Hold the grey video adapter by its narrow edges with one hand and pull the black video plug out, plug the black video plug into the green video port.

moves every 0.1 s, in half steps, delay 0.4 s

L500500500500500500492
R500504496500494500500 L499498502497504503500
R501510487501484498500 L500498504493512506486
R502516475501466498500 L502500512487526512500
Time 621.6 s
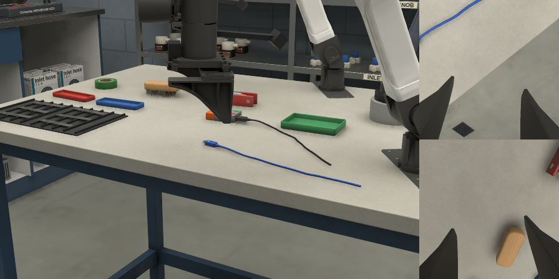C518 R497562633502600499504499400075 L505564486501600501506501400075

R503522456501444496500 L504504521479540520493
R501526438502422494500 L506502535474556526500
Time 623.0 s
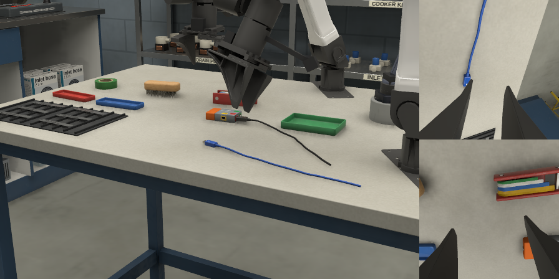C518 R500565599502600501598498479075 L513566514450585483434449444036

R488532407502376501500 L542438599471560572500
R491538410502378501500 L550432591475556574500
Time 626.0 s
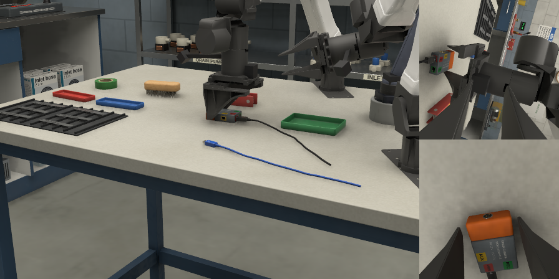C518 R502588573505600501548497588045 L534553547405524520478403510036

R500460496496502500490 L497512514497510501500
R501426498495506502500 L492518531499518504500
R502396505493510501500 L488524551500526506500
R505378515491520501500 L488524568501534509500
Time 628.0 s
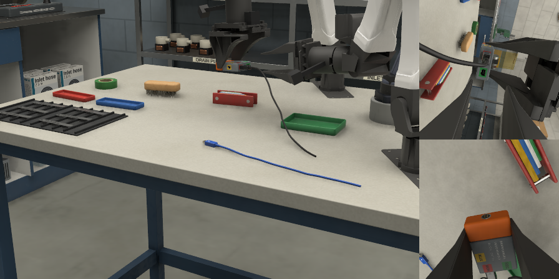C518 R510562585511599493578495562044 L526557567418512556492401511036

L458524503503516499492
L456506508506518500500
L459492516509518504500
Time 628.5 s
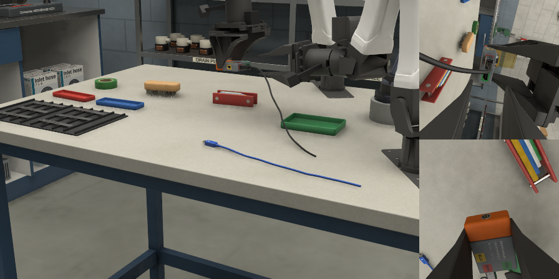C518 R510562585511599493578495562044 L522560567419513557492401512036

L488490519
hold
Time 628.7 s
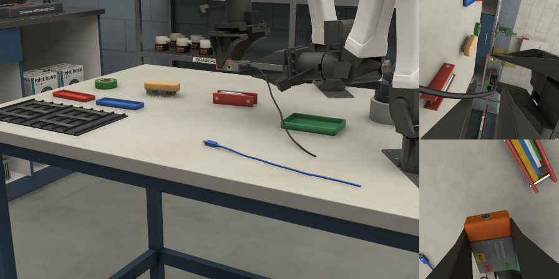C518 R510562585511599493578496562044 L518561566420513559492401510028

hold
hold
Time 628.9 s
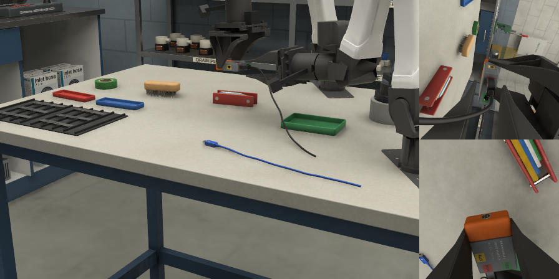C518 R510562585511599493578496562044 L516561567422512561492401509028

L493492508503500503472
hold
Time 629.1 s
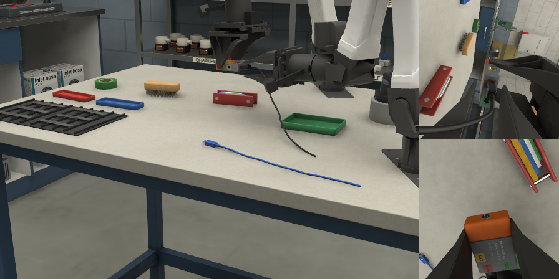C518 R510562585511599493578496562044 L516561567423511563493401509028

hold
hold
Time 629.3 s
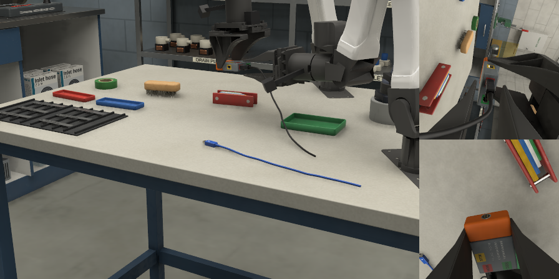C518 R510562585511599493578496562044 L516560568423511563493401509028

R497478503497504503500 L494494504
R482486523507504509500 L497500492498496499500
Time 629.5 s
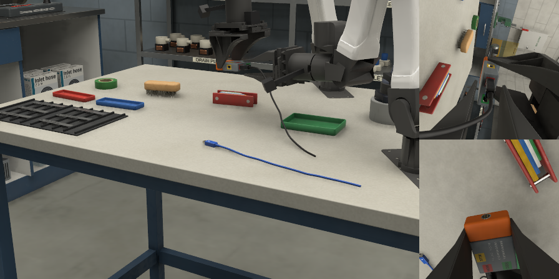C518 R510562585511599493578496562044 L516560568423511563493401509009

R466492547518506514500 L499508480494492498500
R455490568529510520500 L500512472494488498500
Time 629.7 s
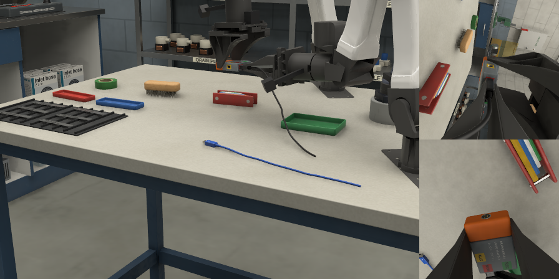C518 R509562585510599494578496562044 L516560568423511563493401509008

R443488589536512523500 L499514465493486497500
R435484608543514526500 L499516459493482497500
R427480624550516531500 L497518454491480496500
R420476634554518532500 L497518449491478496500
R417474641558518534500 L496520445
R427476632555518531500
L497510469494486498500
R489492528 L499500482
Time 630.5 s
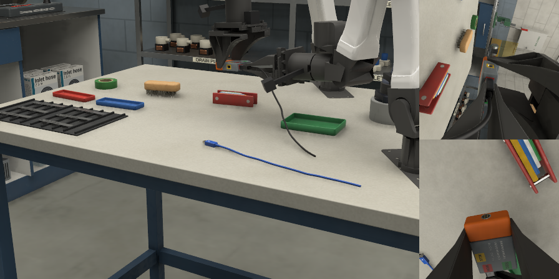C518 R508562586510599494579496561044 L516560568423511563493401509008

hold
hold
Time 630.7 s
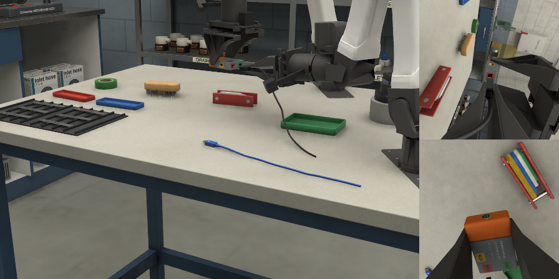C518 R501561598500600508583496556044 L516562564420513559492401511008

R512498486495496496500 L506496507503500499500
R528498464482492491500 L511492520503504499500
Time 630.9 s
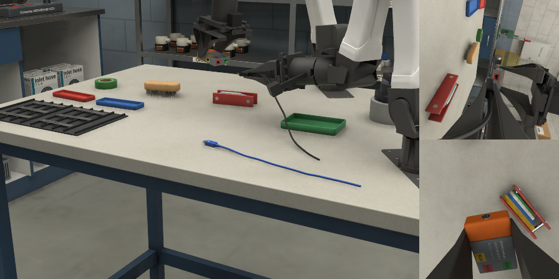C518 R498559602496599516584495554044 L516563562419514556491401512008

R536502443473488487500 L517488533505506498500
R540504428465486484500 L520482541507508499500
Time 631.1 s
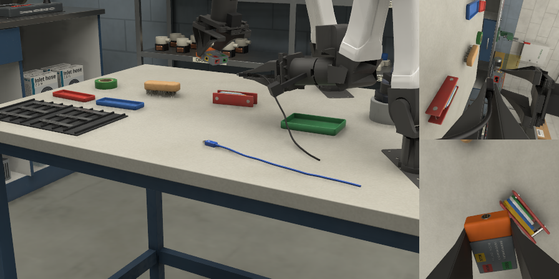C518 R498559603495598517584495554044 L516563562418514556491401512008

R541504426465486484500 L520478541509508499500
R537504429465488486500 L520476536509508499500
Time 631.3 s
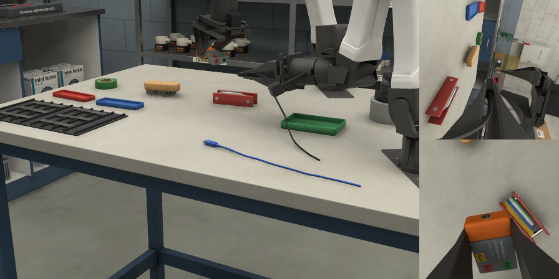C518 R498559603495598517584495554044 L516563562418514556491401512008

R532504437468488487500 L519480529507506499500
R529504445472490489500 L516482526
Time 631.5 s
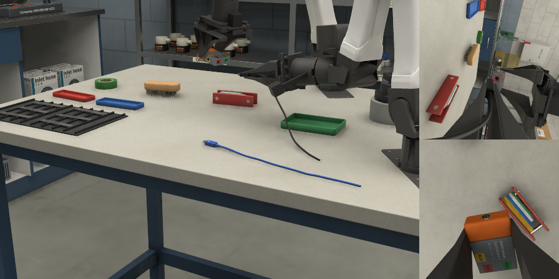C518 R500560599499599512583494556044 L517563564419515557491401513008

R523504458480492492500 L511480522506504500500
R517502468483494493500 L506480517506502500500
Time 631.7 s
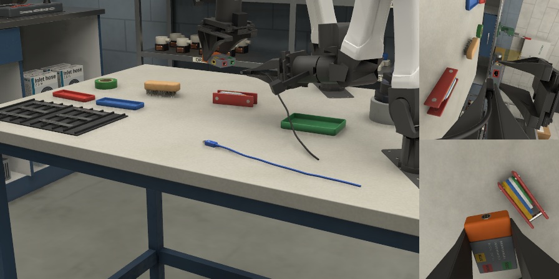C518 R504561594504600504580494559044 L519562567421514560491401511008

hold
hold
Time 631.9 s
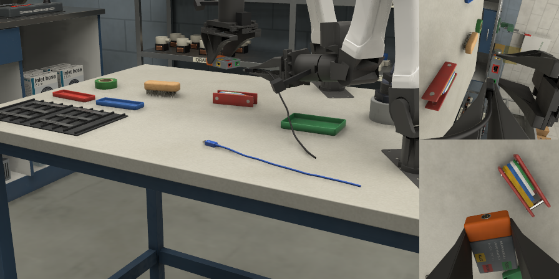C518 R505562591507600499579495561044 L520562569422514561491401511008

hold
hold
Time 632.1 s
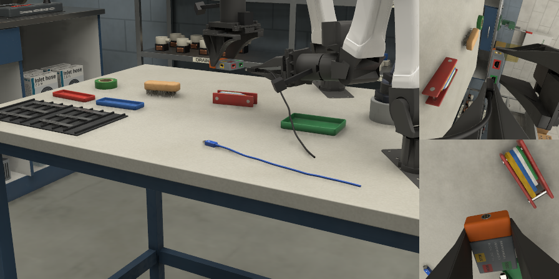C518 R507563588510599495578495562044 L521561570423514562491401511008

R503496488495496502500 L501486509503500503500
R500496483492496503500 L498486510500500504500
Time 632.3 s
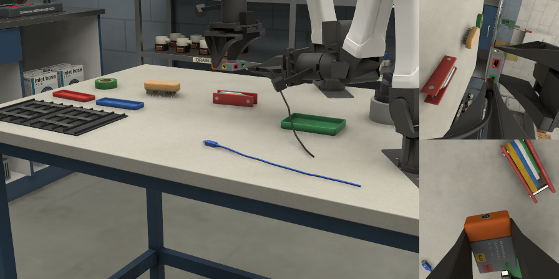C518 R508563587511599493578496562044 L521561570423514562491401511008

R502496479492498503500 L497488512499500504500
R503496477 L497490512498500506500
